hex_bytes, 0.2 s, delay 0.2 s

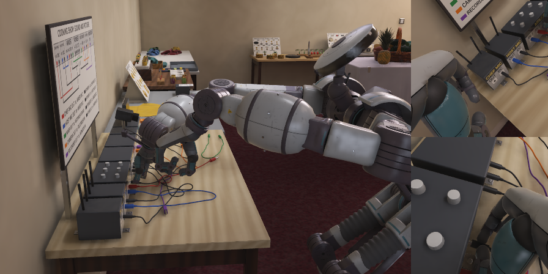R -270 672 1526, -29 92 -26, 1 27 96, 0, tips 22 44 132, 27 69 136, 9 56 79. L -86 470 1125, 0 100 0, 96 0 -29, 8, tips 24 -38 133, 26 -79 136, 9 -54 93. Base. Camera 702, 0 30 95, 100 0 0

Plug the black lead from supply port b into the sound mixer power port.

80B7FD803800800800FFF800800800800800800800800800800800800800800800EEB800800800800800800800800800800800800
